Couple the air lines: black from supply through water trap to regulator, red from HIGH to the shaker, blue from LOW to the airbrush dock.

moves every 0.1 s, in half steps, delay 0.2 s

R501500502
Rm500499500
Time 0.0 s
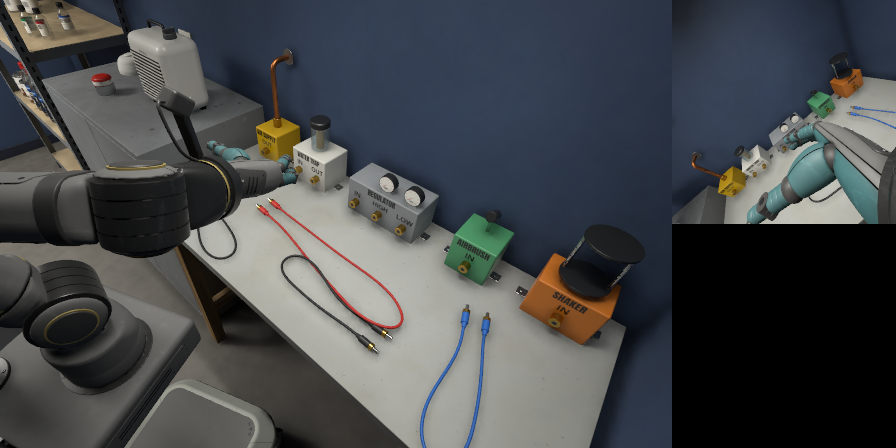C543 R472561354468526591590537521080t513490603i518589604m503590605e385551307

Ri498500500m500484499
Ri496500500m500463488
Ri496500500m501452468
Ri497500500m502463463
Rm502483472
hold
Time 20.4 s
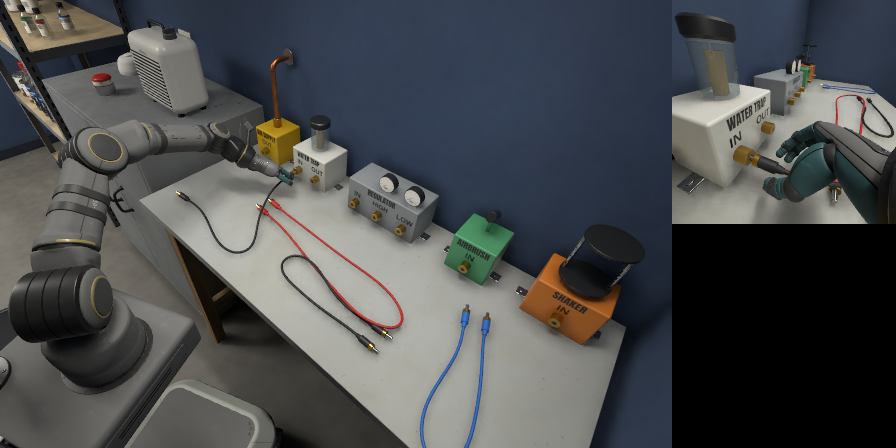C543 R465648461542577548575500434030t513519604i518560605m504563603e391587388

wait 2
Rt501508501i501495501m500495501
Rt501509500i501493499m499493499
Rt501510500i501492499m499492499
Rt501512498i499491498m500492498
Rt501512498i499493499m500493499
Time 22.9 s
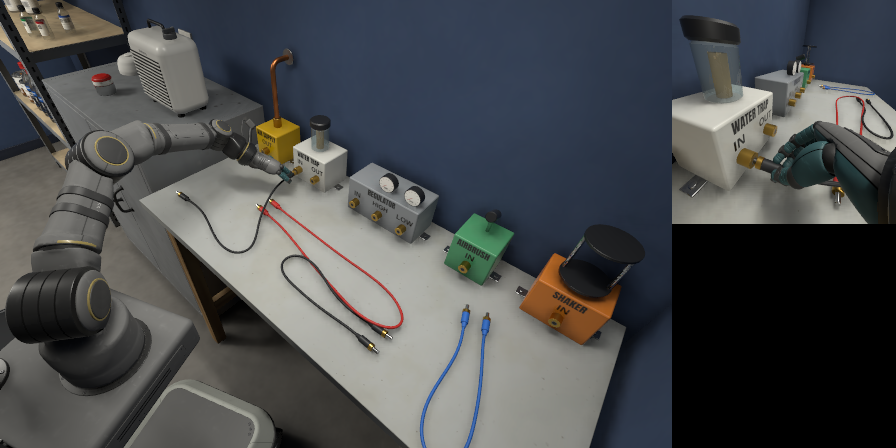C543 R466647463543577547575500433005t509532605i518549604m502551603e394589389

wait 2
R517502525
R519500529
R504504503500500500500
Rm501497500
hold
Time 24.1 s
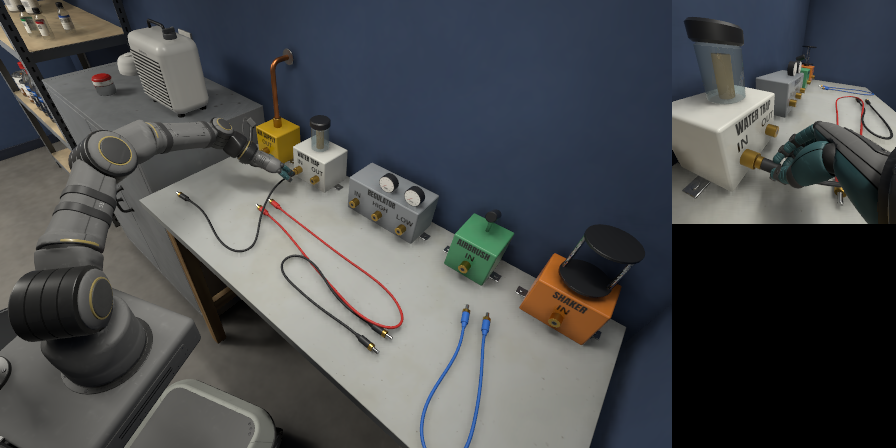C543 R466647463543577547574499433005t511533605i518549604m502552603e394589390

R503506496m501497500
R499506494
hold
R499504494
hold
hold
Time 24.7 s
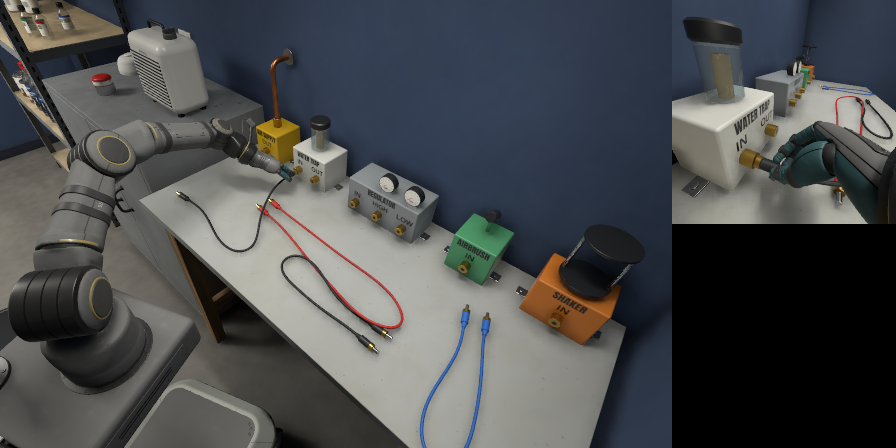C543 R466647463543577547574500433005t512533605i518549604m503552604e394589389

hold
Rt497488500i500507500m500509499
Rt498488500i499507500m500507498
Rt499489499i498507499m501507498
Rt499486499i499507499m500507500
Rt498493499i500508500m500504502
Rt498497500i501505502m500501503
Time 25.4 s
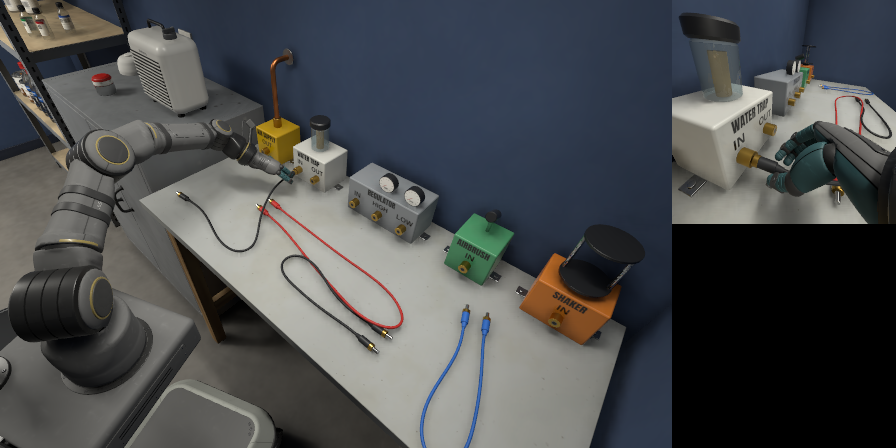C543 R466647462543578546574499433021t511523605i517555604m503558602e394588389

Rt499501500m500499502
hold
hold
R499474498t500501500
R495448494
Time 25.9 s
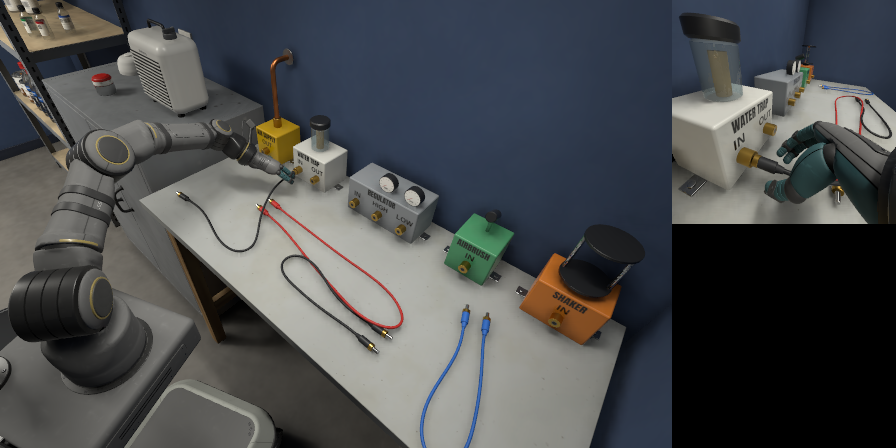C543 R466647462543578546574499433031t509517604i518561605m504561605e394588389

R484418481
R474408471
R477428471
R487460482
hold
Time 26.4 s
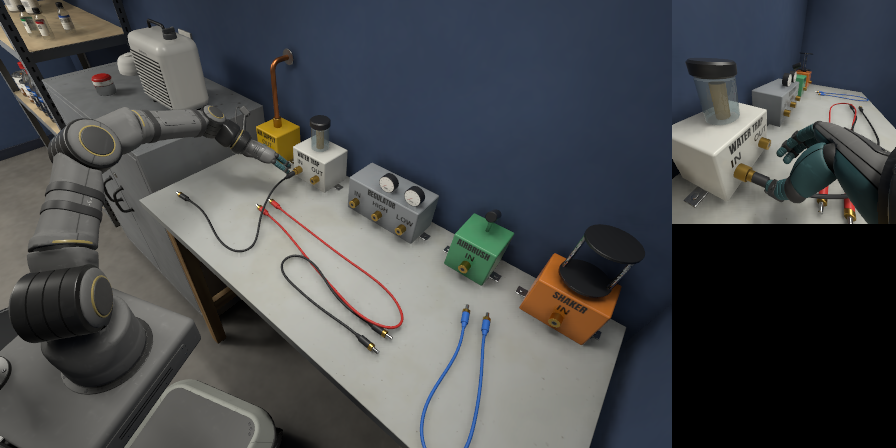C543 R463635460543577547574500433030t510518604i518561605m504561605e391582386

hold
R500498500
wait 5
R500498500
R500492500502498499500
R497482499504498498500
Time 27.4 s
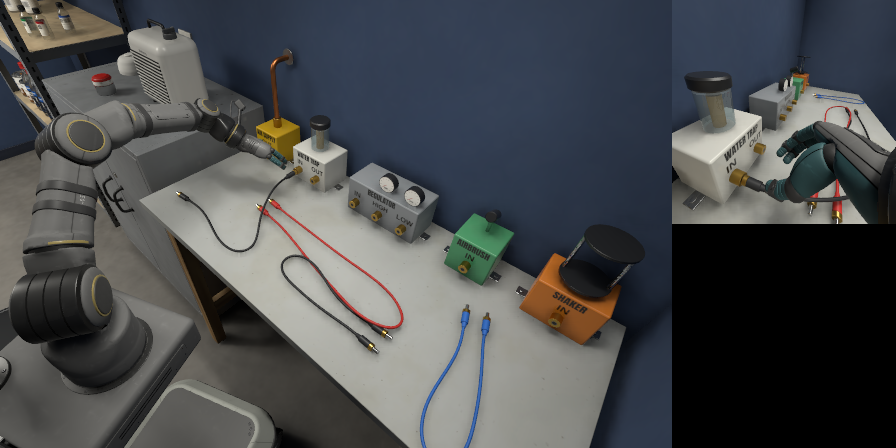C543 R462632458543578546574499433030t510518604i518561605m504561605e390578383

R494468501507498496500
R491454500508496494500
R487438500512496492500
R485424496513494491500
R483410493516494492500
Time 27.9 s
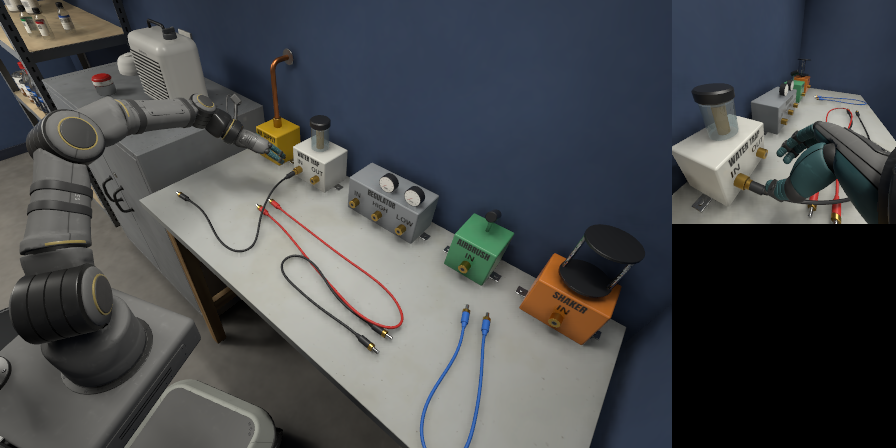C543 R460627459543575550575500434030t510518604i518561605m504561605e388576382

R483402488519494493500
R482394482521492494500
R483392475524492495500
R483394466525492496500
R488402459527492500500e493442419
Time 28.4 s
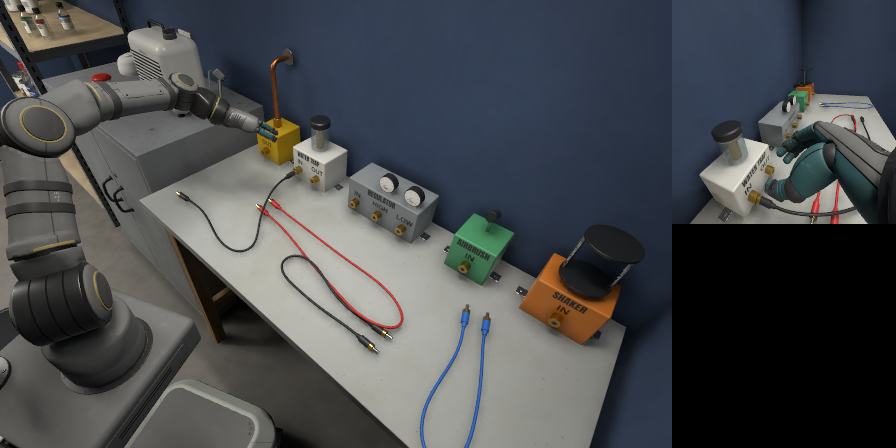C543 R457607457545565561578504438030t510518604i518561605m504561605e385567373

R492414453527490504500e503444411
R498430447527490509500e515446405
R502452445524486512500e533448401
R504476449519482515500e546454403
R503498461511476513500e555464414
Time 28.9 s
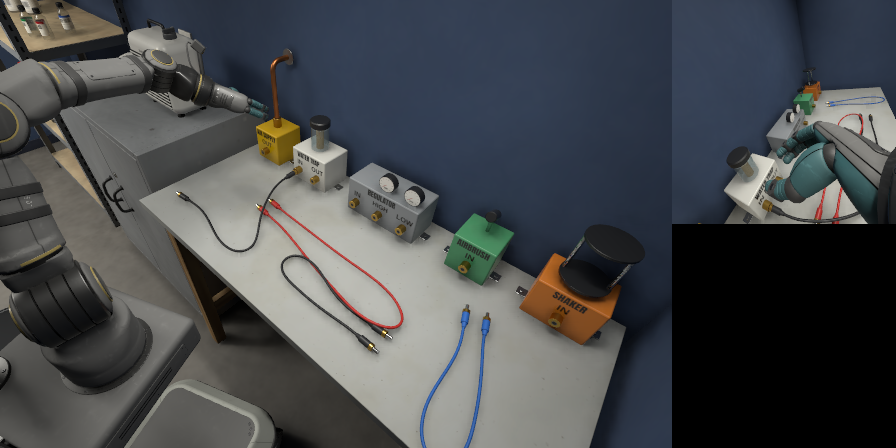C543 R454589449539553575582516446030t510518604i518561605m504561605e384555356

R497512477502468504500e554476430
R489514496492462488500e548484449
R479506515485454474500
R468494530478448460500e525494479
R459484539475444450500e513498485
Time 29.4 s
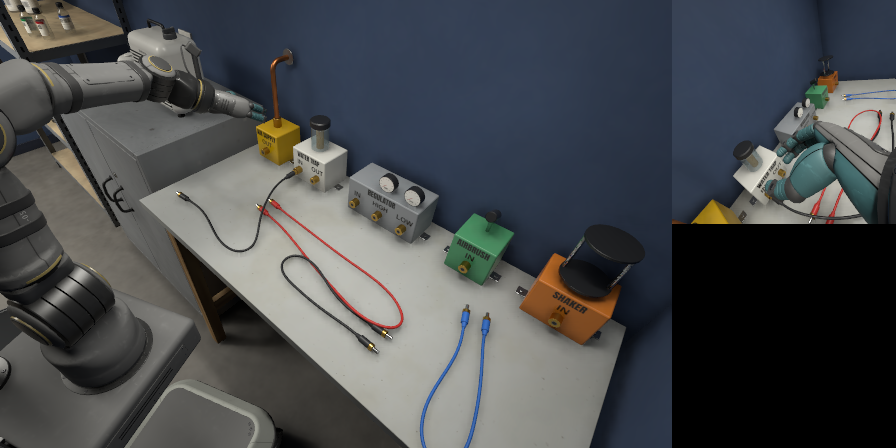C543 R453588443522551583591520464030t510518604i518561605m504561605e394548340

R451480540473440442500e507498487
R443482542473438437500e504500489
R434488542472436436500e504498491
R426498539470434435500e505500493
R420508536467434434500e506498495
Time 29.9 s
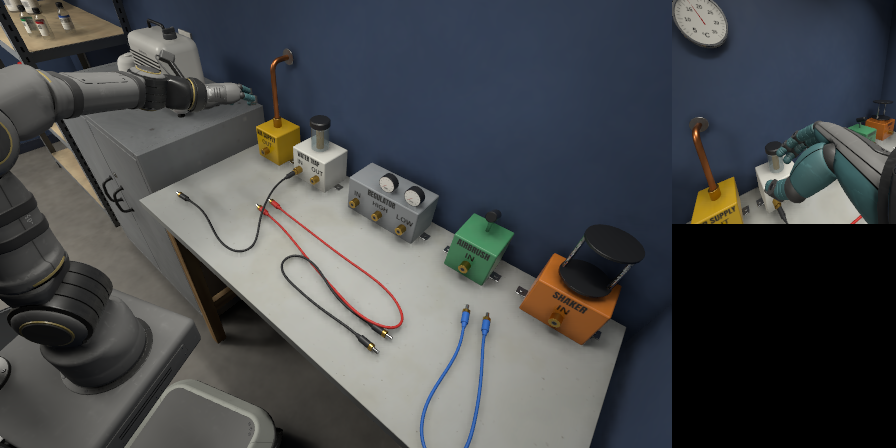C543 R443585450509560579598481503030t510518604i518561605m504561605e397547336

R415518531467434434500e507500496
R411528527466434432500e506500499
R408536522466432432500e505500502
R409546514465432430500e504500503
R410554507465432430500e504500504
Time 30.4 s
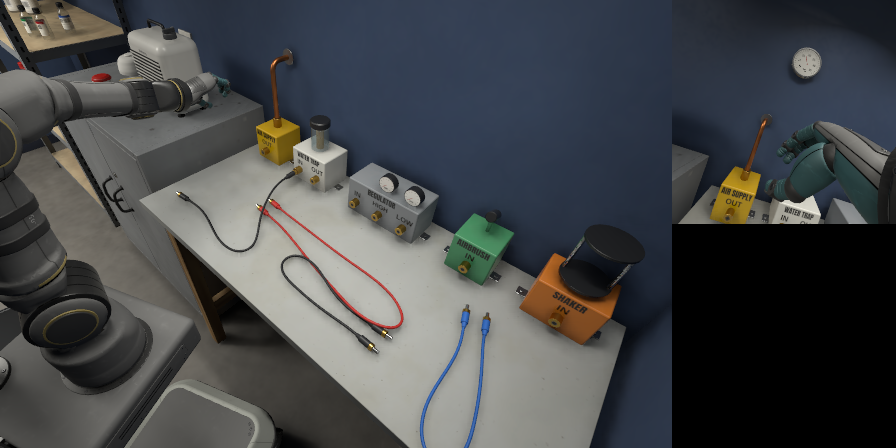C543 R426588456507574567568447551030t510518604i518561605m504561605e399547335

R412560499465432430500
R418560492466436432500
R431548483470442435500
R448520477480452443500e500498482
R473478469495468453500e505496462
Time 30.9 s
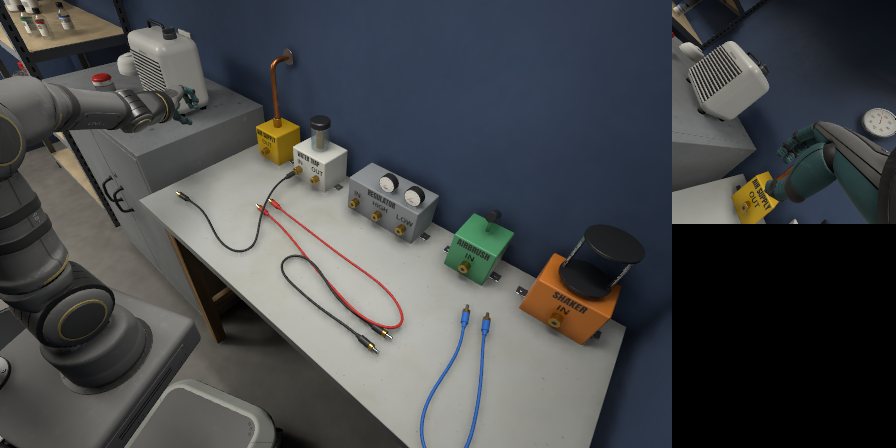C543 R409600456518583553507445583030t510518604i518561605m504561605e399547336

R499432462510484470500e520498436
R527394451521498489500e538500411
R557380440527514513500e562508400
R580400436524524535500e578516405
R588434435517526547500e592526416
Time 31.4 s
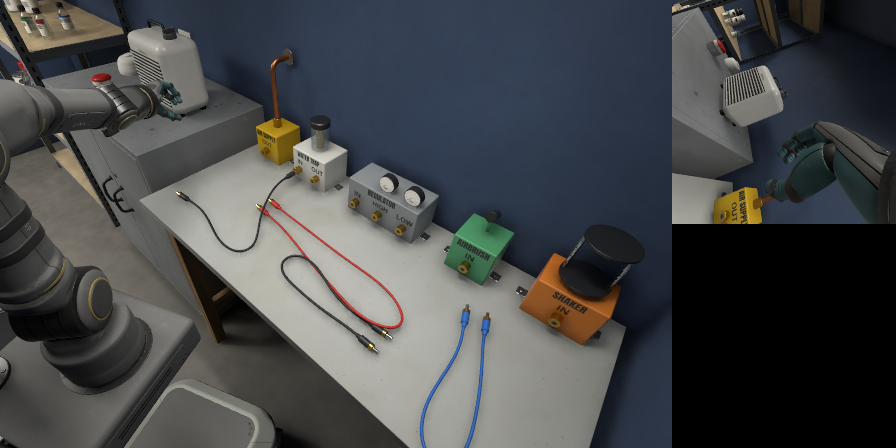C543 R406590450529576558480445581030t510518604i518561605m504561605e401546328

R586476439505522555500e602536431
R572518448495516561500e608544448
R555554459485510564500e609552468
R533582468476502564500e608556484
R507602474471496562500e603558500
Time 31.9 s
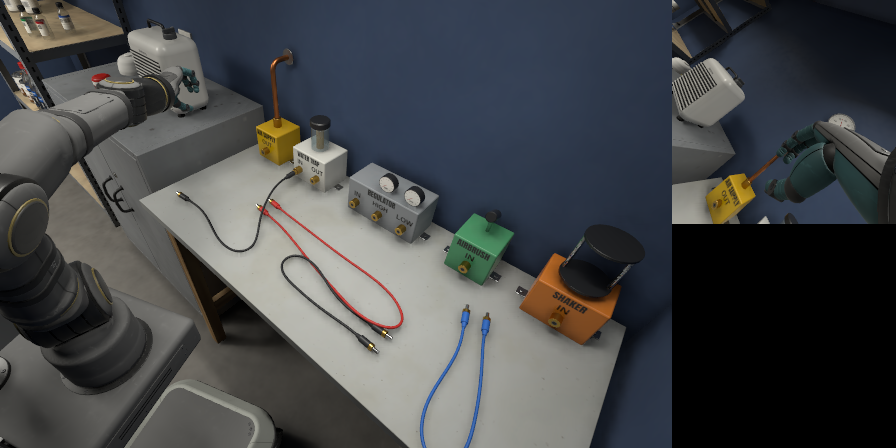C543 R422581437511579561513438578030t510518604i518561605m504561605e419552311

R485612479467488559500e597558510
R466616481465484555500e589558520
R453610481466480553500e579558528
R443602479466478548500e569556530
R438592479468478543500e558552531
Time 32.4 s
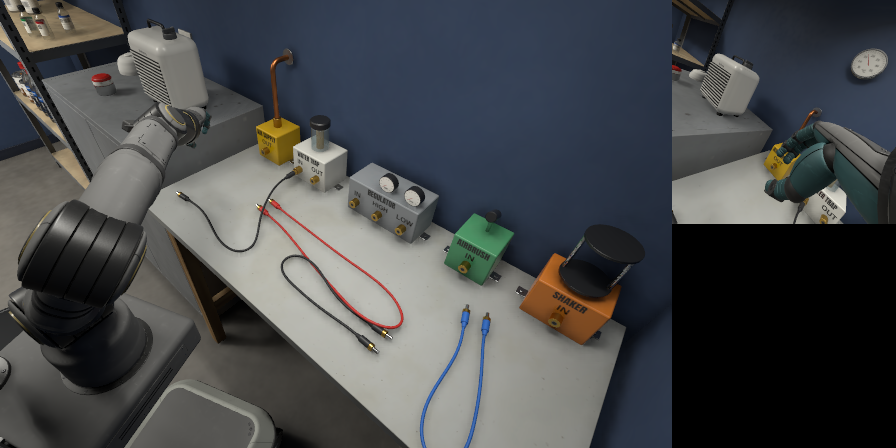C543 R420602431474587542530465589030t510518604i518561605m504561605e439563310

R438580479471478537500e547546532
R443566479476480532500e539540529
R450552480479482526500e530534525
R461538484485486519500e523526520
R470526488489490514500e516520514
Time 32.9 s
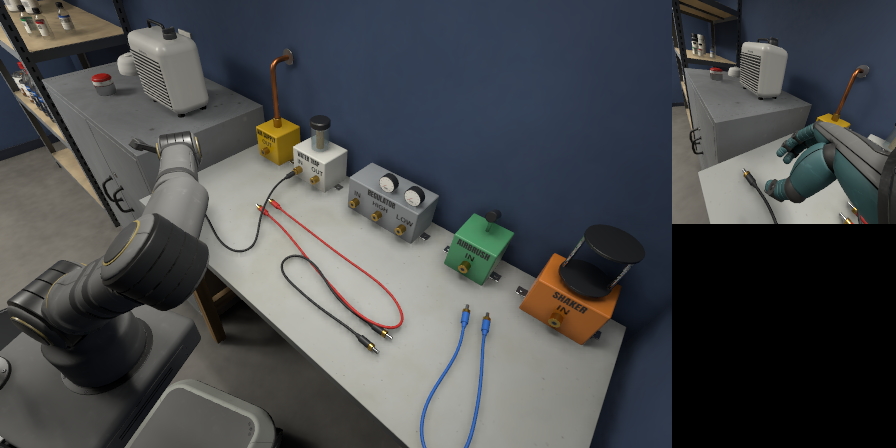C543 R407619426445582519522492597030t510518604i518561605m504561605e451573317

hold
R492506497
hold
hold
hold
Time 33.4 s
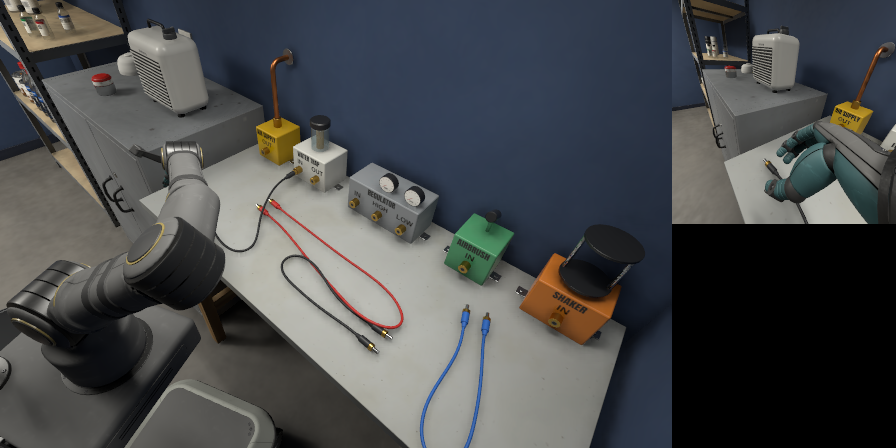C543 R402623424438578511517500599030t510518604i518561605m504561605e454577320

B500503497
B500512487
B501527472
B502541457
B502553446
B503559438
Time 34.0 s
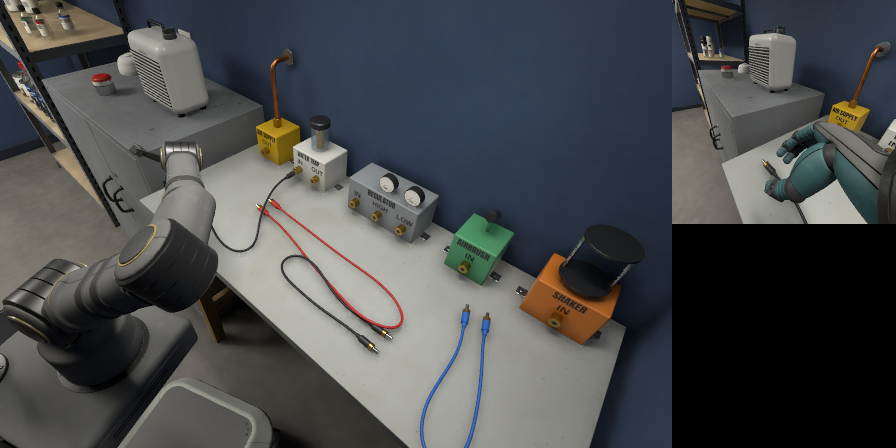C543 R402623425438578513520500598030t510518604i518561605m504561605e450577319

B504562435
B504560436
B503555442
B502545452
B501533466
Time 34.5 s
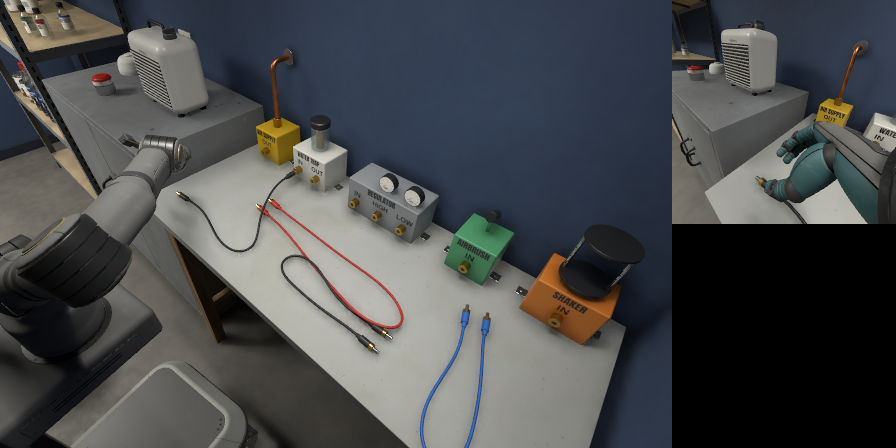C543 R398623435443578526541500591030t510518604i518561605m504561605e423577320

B501517482
hold
hold
hold
hold
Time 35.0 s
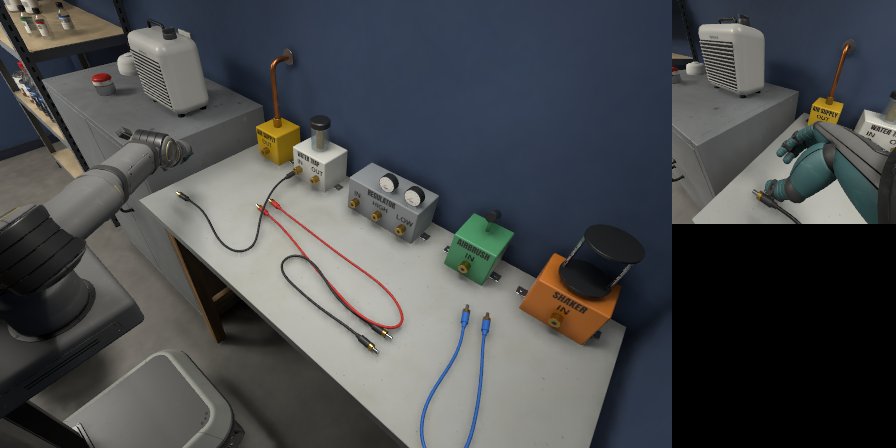C543 R398624440446578532550500586030t510518604i518561605m504561605e410577323

hold
hold
R502530499t503502500i495500500m500483488
R504562498i495498500m501475461
R505588497t503502500i496497500m502479459
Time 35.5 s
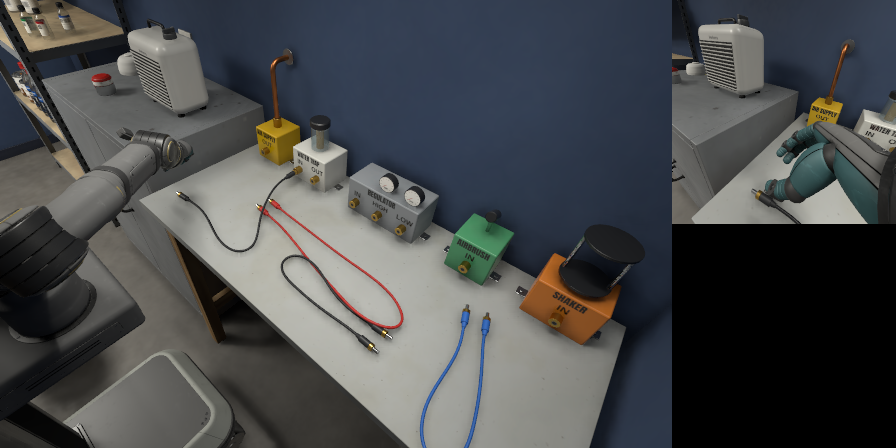C543 R398624439446578532550500586030t510518604i517561605m504561605e410577323

R505596497t501504499m501492471
R505598497t502519495i502483495
R505592497t501506499i501493499
R505568497t500496501i499502501
hold
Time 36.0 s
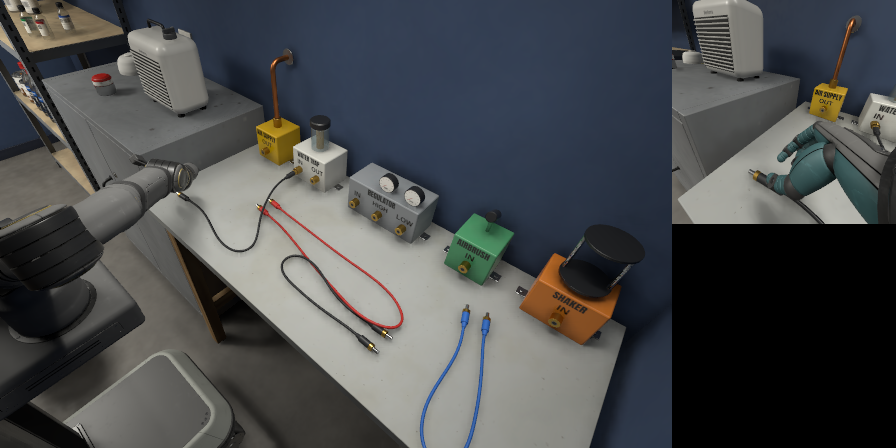C543 R399641439446578532550500587002t513529602i514551603m505536563e413578326

hold
Ri500503500
hold
hold
R490520521499510503500
R481536538500518504500e451396625
